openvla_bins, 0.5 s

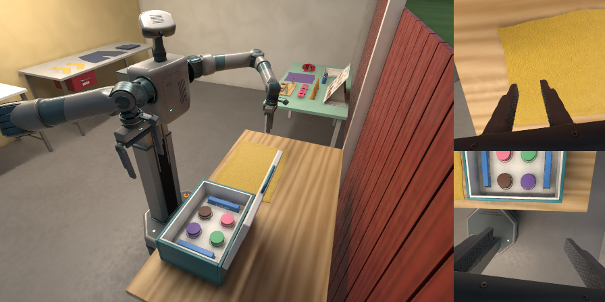R -283 41 895, 5 77 64, -51 57 -65, 128. L 262 -138 1554, 2 82 58, -39 54 -75, 40. Base. Camera 974, -1 -82 -58

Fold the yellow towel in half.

159 153 157 153 143 132 255 128 128 128 128 128 128 80 128 128 128
